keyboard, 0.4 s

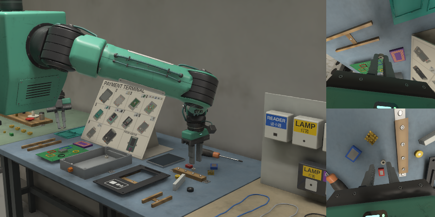R 122 595 1633, 0 100 1, -70 1 -71, 30. L -461 557 1975, 18 91 -37, 95 -7 29, 13. Base. Camera 638, 0 23 97, 100 0 0

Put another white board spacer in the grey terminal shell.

R> f3 L> d28 r1 s100 i2 e24 j4 x13
